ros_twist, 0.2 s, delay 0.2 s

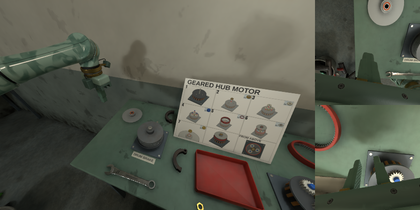R 375 -547 102, -1 0 -100, -98 -18 1, 26. L 517 325 194, 0 1 -100, -34 -94 -1, 0. Base. Camera 174 14 484, 76 13 -64, 17 -99 0

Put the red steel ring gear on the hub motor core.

right_twist: {linear: {x: 0.136, y: -0.115, z: -0.054}, angular: {x: 0.00, y: 0.00, z: -0.34}}
right_gripper: {position: 0.026}
left_twist: {linear: {x: 0.000, y: 0.000, z: 0.000}, angular: {x: 0.00, y: 0.00, z: 0.00}}
left_gripper: {position: 0.000}
cmd_vel: {linear: {x: 0.000, y: 0.000}, angular: {z: 0.00}}
